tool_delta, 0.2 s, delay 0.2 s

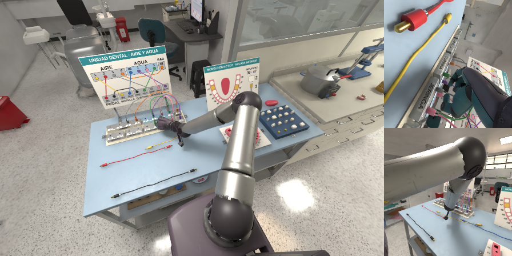R -175 721 654, -14 44 89, -99 1 -16, 11, tips 17 29 107, 18 66 107, 6 43 74, -10 40 66, -22 39 59. Base. Camera 1606, 0 77 64, 100 0 0

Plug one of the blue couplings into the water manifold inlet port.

R480453455513551540502t500498500i500501500m500500500r500500501l500500500 B500500500
